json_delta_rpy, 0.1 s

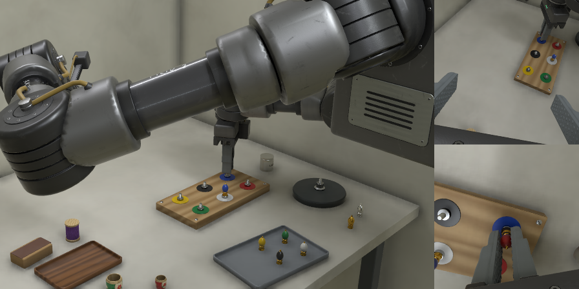R 580 -150 47, 0 0 -100, 48 -88 0, 12. L 590 199 242, 28 -74 -61, -96 -26 -11, 110. Base. Camera -351 988 771, 59 -69 -42, -75 -66 3

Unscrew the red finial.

{"right": {"rotation": {"roll": 0.0, "pitch": 0.0, "yaw": 12.2}, "grip": 0.00}}
